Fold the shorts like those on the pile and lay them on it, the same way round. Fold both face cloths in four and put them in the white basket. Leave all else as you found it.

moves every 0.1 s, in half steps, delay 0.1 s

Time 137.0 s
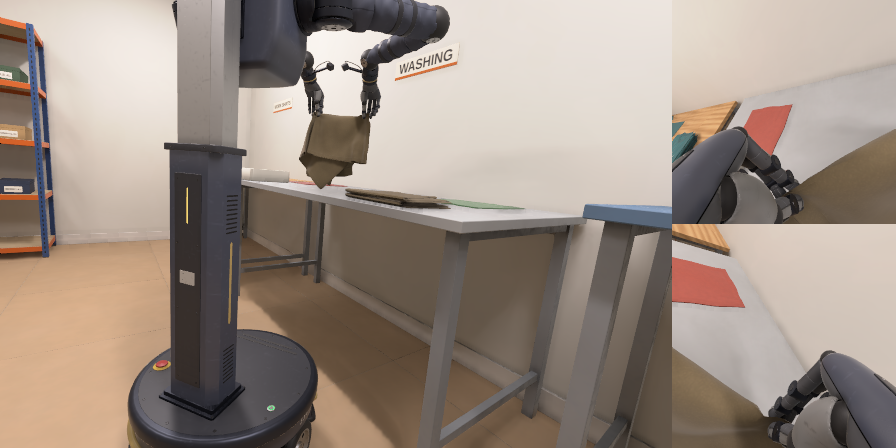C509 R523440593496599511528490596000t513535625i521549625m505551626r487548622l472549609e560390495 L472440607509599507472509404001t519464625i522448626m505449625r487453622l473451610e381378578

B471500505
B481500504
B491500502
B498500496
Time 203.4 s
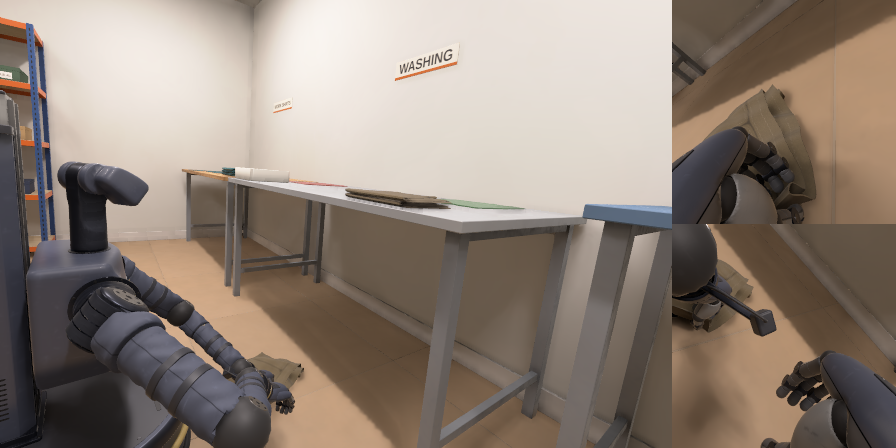C509 R465689459504600508550491586042t515518624i521576626m504576625r488577622l472579609e467612361 L449719515505599511458512410018t515471624i521437625m504439625r487441622l472436609e368640516

L501500504t500495500i500504500m500505500r500506500l500505500
Lt500495500i500505500m500505500r500506500l500505500
Lt500495500i500505500m500505500r500506499l500505500
Lt500495500i500505500m500505500r500505499l500505500
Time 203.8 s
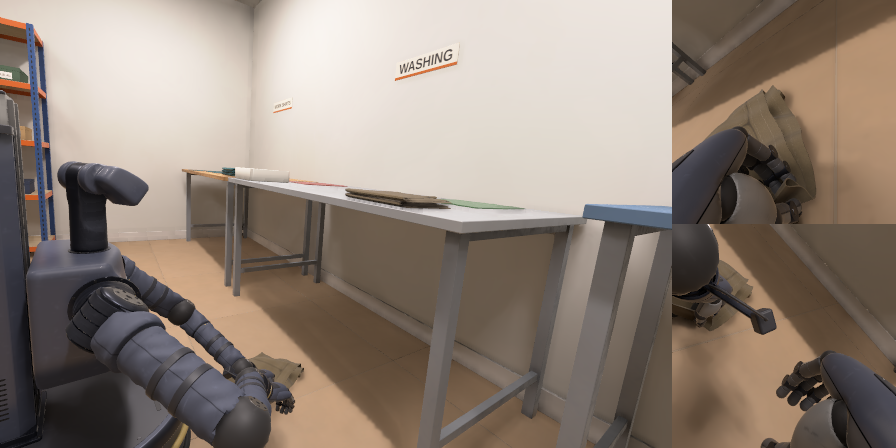C509 R465689459504600508550491586042t515518624i521576626m504576625r488577622l472579609e467612361 L449720516505599511458512410007t515465625i521442625m504445626r487449622l472443609e368640516

Lt500494500i500505500m500506500l501505500
Lt500494500i500505500m500506500l501505500
Lt500492499i500506499l500505500
Lt500496499i500507499l500503500
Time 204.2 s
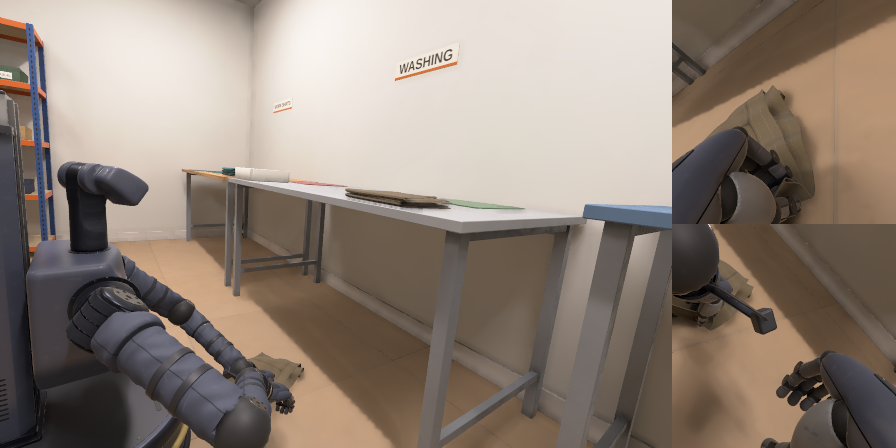C509 R465689459504600508550491586042t515518624i521576626m504576625r488577622l472579609e467612361 L449719516505599511458512410001t515463626i521446626m504450627r487453621l473449609e368640516

Lt500489496i500505498m501505497
Lt502477492i499511496m501508496
Lt503466485i498516493m501511494
Lt504463483i498518492m501512494
hold
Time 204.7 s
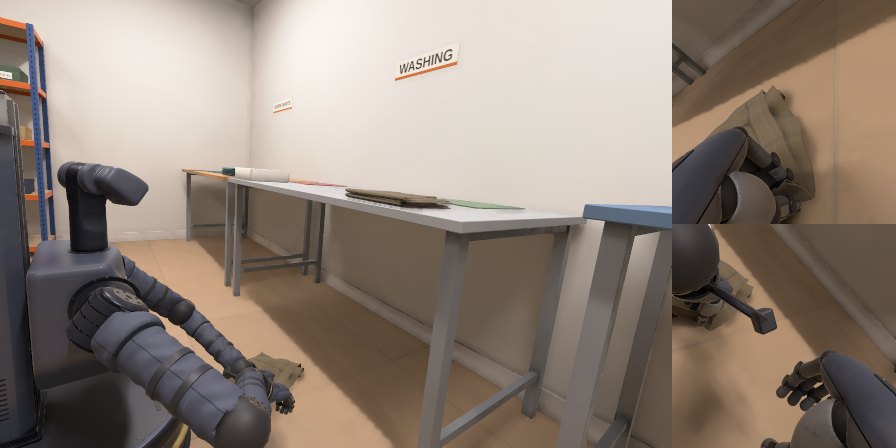C509 R465689459504600508550491586042t515518624i521576626m504576625r488577622l472579609e467612361 L449719516505599511458512410000t515463626i522448626m502451627r487453621l472451609e368640516

R500500502 L501498502m503511494
R494496507498496500500 L501488504
R489492514498494501500 L501478506
R486492515498494501500 L503474507
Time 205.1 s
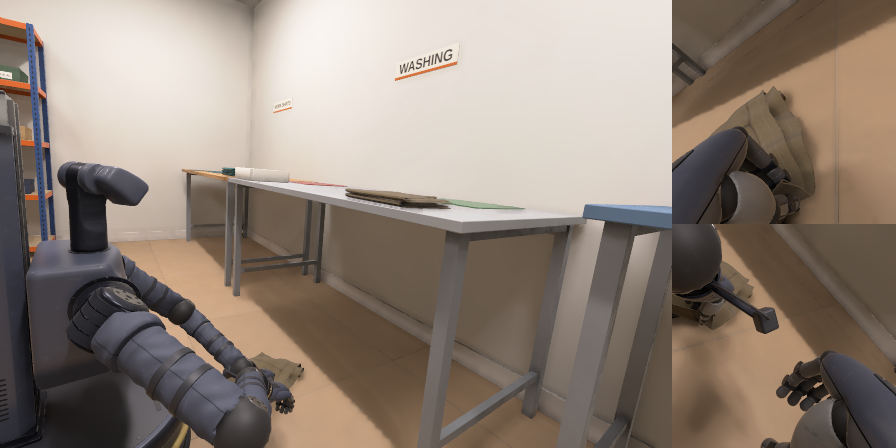C509 R464688460504600507549492587042t515518624i521576626m504576625r488577622l472579609e468611363 L449718516505599511458512410000t515462626i518448626m505450627r487453621l472451609e368639517

R486492515498496501500 L503474507
R488492516498496501500 L503474507
R486492515498494501500 L501470513500502500500
R486492515 L501462531500506500500
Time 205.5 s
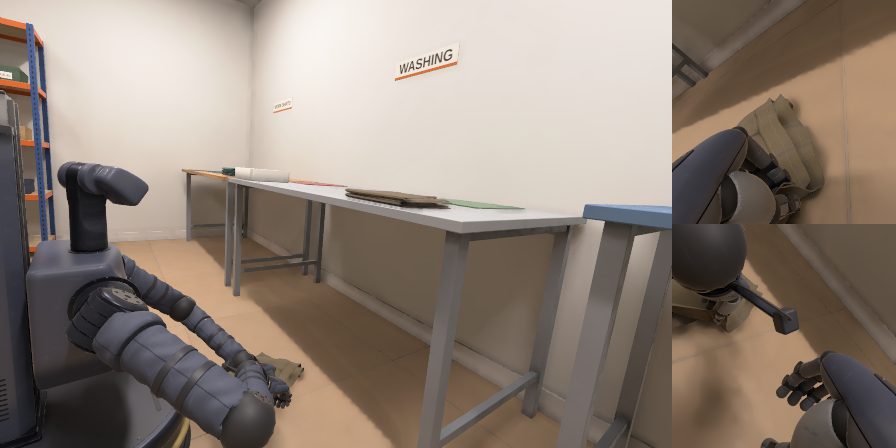C509 R461687463503600505546494589042t515518624i521576626m504576625r488577622l472579609e469612366 L449712518505599511458512410000t515462626i518448626m505450627r487453621l472451609e367637521

R486492515498496500500 L499452549500510500500e482468549
R486492517498494500500 L500446555500512498500e479462555
R486492515498494501500 L500446555500512500500
R486492515498496501500e508494520 L500446555500510500500
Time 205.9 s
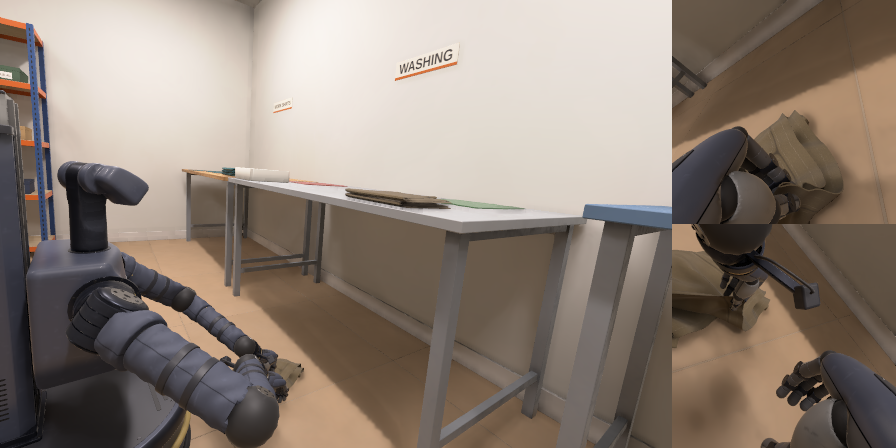C509 R458685467502600504542495591042t515518624i521576626m504576625r488577622l472579609e470612370 L449702528506599511451513414000t515462626i518447626m505450627r487453621l472451609e362630532

R486492515498494501500 L501446558500510500500
R486492515498494501500 L501446558500512500500
R488492516498496501500 L499446557502512499500
R486492515498496501500 L500446555502512499500
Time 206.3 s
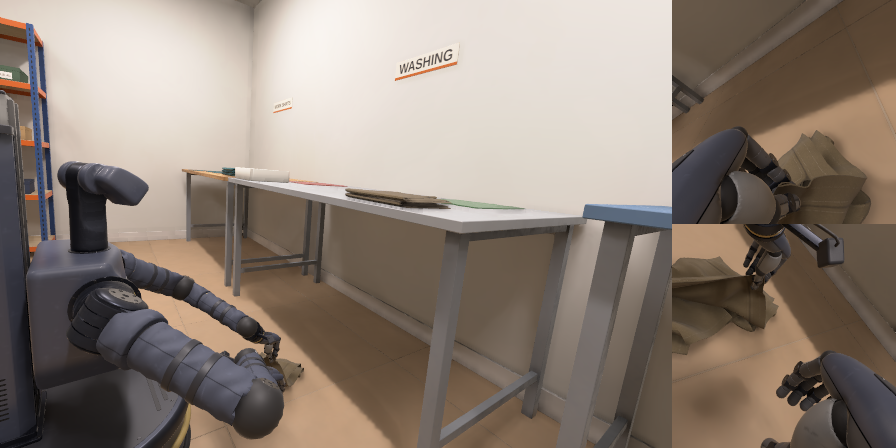C509 R455683470501600502539498592042t515518624i521576626m504576625r488577622l472579609e471611374 L450690540507599511444513418000t515462626i518447626m505450627r487453621l472451609e357622540

R486492515498494501500 L500446555500512500500e478458534
R486492515498494501500 L501444558500512500500e480456532
R488492516498496500500 L500450553500510500500
L499472531
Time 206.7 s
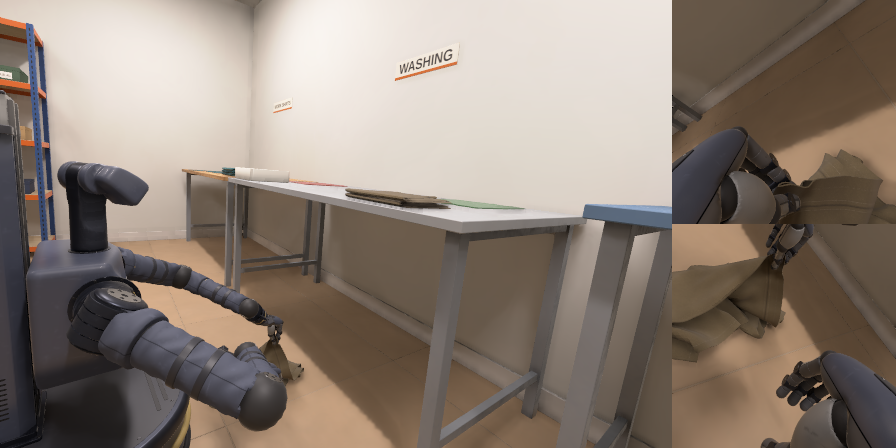C509 R452682473500600500535500594042t515518624i521576626m504576625r488577622l472579609e472611378 L450678553508599511437514423000t515462626i518447626m505450627r487453621l472451609e352614547

R498498501
L500500500
hold
hold
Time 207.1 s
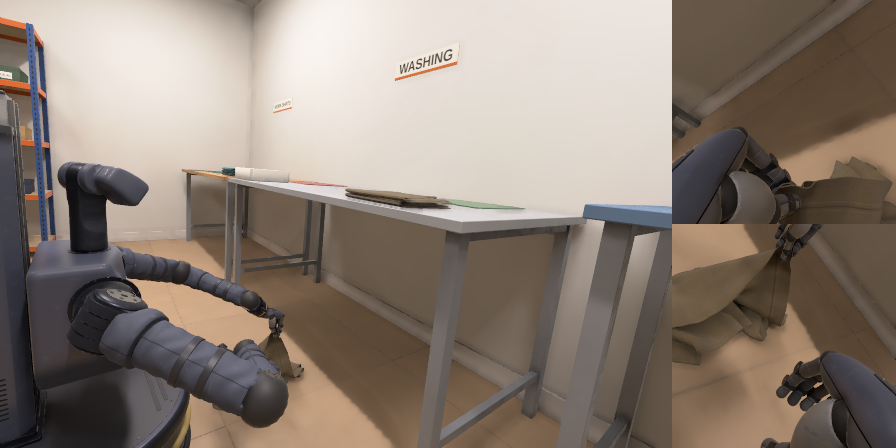C509 R451681474500600500535500594042t515518624i521576626m504576625r488577622l472579609e472611378 L449676555509599511436514424000t515462626i518447626m505450627r487453621l472451609e352613547

hold
hold
hold
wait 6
R495496505502496500500 L489472512502502499500
